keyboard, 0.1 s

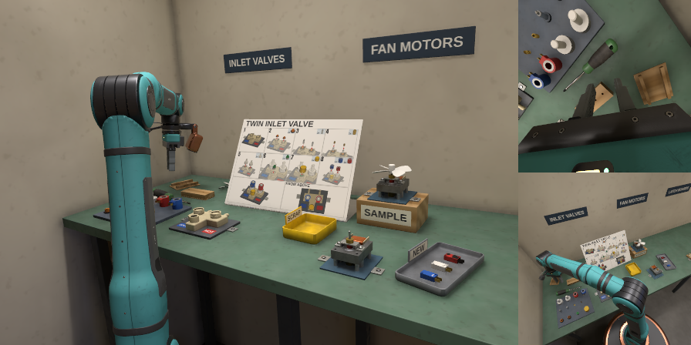R -341 302 1383, -9 99 -11, -37 7 93, 34. Camera 411, -2 24 97, 100 7 0

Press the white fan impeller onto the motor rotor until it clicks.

> d11 w3 i1 q10 j1
